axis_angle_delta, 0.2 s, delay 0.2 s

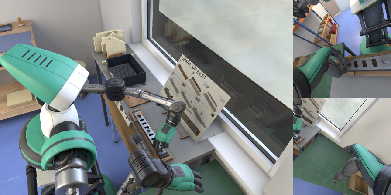R 328 -498 333, 0 0 -100, 100 0 0, 96, tips 15 -12 123, 21 106 124, 4 106 125, -13 107 122, -28 104 102. L 453 -164 55, 1 0 -100, 90 44 1, 23, tips 16 -27 124, 24 -64 126, 7 -65 125, -10 -42 56, -22 -42 51. Base. Camera 122 -771 981, 29 69 -67, 92 -39 0

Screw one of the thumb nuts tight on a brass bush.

right position: 0.0 0.1 0.0
left position: 0.0 0.1 0.0; rotation: -0.02 0.00 1.00 41.7; gripper: 3.3; thumb: 0.0 0.4 0.0; index: 0.0 -0.7 0.0; middle: 0.0 -0.5 0.0; ring: 0.0 0.0 0.3; little: 0.0 0.1 0.3
base: 0.0 0.0 0.0
